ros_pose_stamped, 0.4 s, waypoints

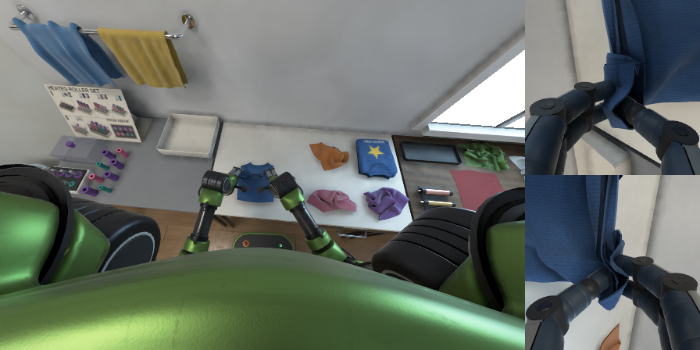R 435 -13 936, 74 27 -62, 58 21 79, 0, tips 0 -7 146, 12 9 148, -12 8 148. L 435 129 934, 73 -27 -62, -58 21 -78, 0, tips 0 7 146, 12 -6 147, -12 -7 147. Base. Head 3 66. Camera 97 3 1695, 40 2 -91, 5 -100 0
right_pose: {position: {x: 0.4352, y: -0.0130, z: 0.9363}, orientation: {x: 0.515, y: 0.737, z: 0.358, w: 0.252}}
right_gripper: {position: 0.0000}
right_thumb: {thumb_x: 0.0000, thumb_y: -0.0075, thumb_z: 0.1459}
right_index: {index_x: 0.0115, index_y: 0.0087, index_z: 0.1480}
right_middle: {middle_x: -0.0115, middle_y: 0.0076, middle_z: 0.1475}
left_pose: {position: {x: 0.4348, y: 0.1291, z: 0.9343}, orientation: {x: -0.515, y: 0.738, z: -0.358, w: 0.247}}
left_gripper: {position: 0.0000}
left_thumb: {thumb_x: 0.0000, thumb_y: 0.0070, thumb_z: 0.1456}
left_index: {index_x: 0.0115, index_y: -0.0058, index_z: 0.1468}
left_middle: {middle_x: -0.0115, middle_y: -0.0068, middle_z: 0.1467}
base: {forward: 0.0000, left: 0.0000, turn_left: 0.000}
head: {pan: 0.049, tilt: 1.150}

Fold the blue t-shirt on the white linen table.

right_pose: {position: {x: 0.4340, y: -0.0131, z: 0.9369}, orientation: {x: 0.513, y: 0.736, z: 0.361, w: 0.255}}
right_thumb: {thumb_x: 0.0000, thumb_y: 0.0069, thumb_z: 0.1388}
right_index: {index_x: 0.0115, index_y: -0.0049, index_z: 0.1418}
right_middle: {middle_x: -0.0115, middle_y: -0.0045, middle_z: 0.1418}
left_pose: {position: {x: 0.4336, y: 0.1292, z: 0.9349}, orientation: {x: -0.513, y: 0.737, z: -0.360, w: 0.252}}
left_thumb: {thumb_x: 0.0000, thumb_y: -0.0190, thumb_z: 0.1300}
left_index: {index_x: 0.0115, index_y: 0.0150, index_z: 0.1358}
left_middle: {middle_x: -0.0115, middle_y: 0.0144, middle_z: 0.1358}
base: {forward: 0.0257, left: 0.0001, turn_left: 0.000}
